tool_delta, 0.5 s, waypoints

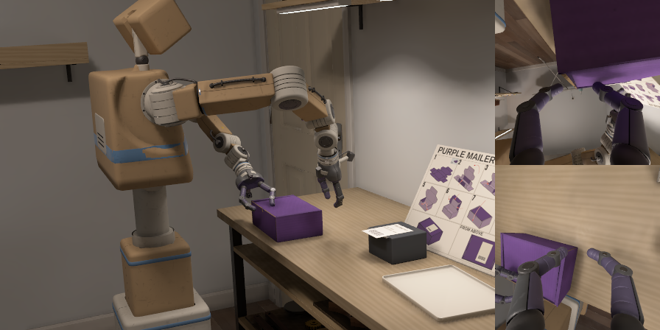R 221 496 1918, 9 90 43, 43 36 -83, 30, tips 0 -24 146, 0 23 147. L 14 531 2033, 32 52 -79, 94 -10 31, 47, tips 0 32 146, 0 -31 146. Base. Camera 1458, -1 19 98, 100 6 0

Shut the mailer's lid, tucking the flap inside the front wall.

R497523486508503512488t500506498i500490497 L491501487500500500493t500496500i500504500 B500500500
